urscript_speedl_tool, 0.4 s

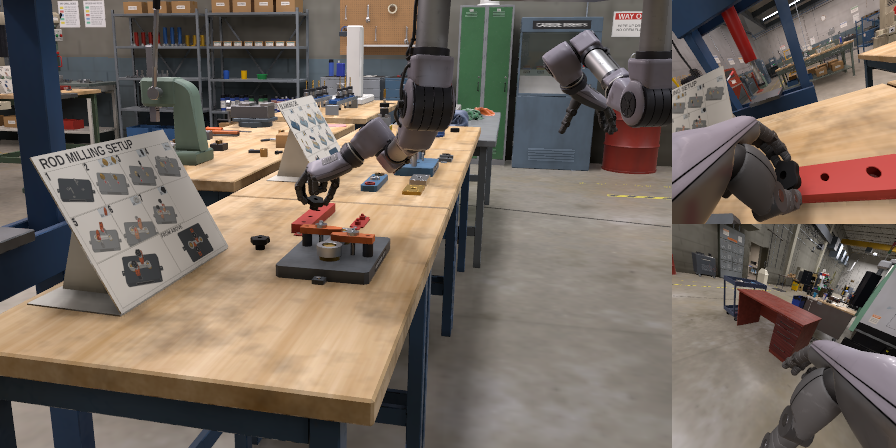R 656 200 1788, 2 94 34, 99 -7 12, 96, tips 15 -12 123, 26 105 124, 5 106 125, -16 106 122, -40 102 103. L -50 360 1631, -20 95 25, 98 17 13, 37, tips 15 -21 124, 23 -71 125, 5 -73 125, -12 -43 56, -28 -40 51. Base. Camera 440, 0 25 97, 100 0 0

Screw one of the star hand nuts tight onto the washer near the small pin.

speedl(in_tool([0.000, 0.000, 0.000, 0.00, 0.00, 0.00]), a=5) # right
rq_move(0) # right
set_thumb([0.000, 0.000, 0.000]) # right
set_index([0.000, 0.000, 0.000]) # right
set_middle([0.000, 0.000, 0.000]) # right
set_ring([0.000, 0.000, 0.000]) # right
set_little([0.000, 0.000, 0.000]) # right
speedl(in_tool([0.000, 0.000, 0.000, 0.00, 0.00, 0.00]), a=5) # left
rq_move(197) # left
set_thumb([0.000, 0.000, 0.000]) # left
set_index([0.000, 0.000, 0.000]) # left
set_middle([0.000, 0.000, 0.000]) # left
set_ring([0.000, 0.000, 0.000]) # left
set_little([0.000, 0.000, 0.000]) # left
set_base([-0.195, -0.091, 0.333])
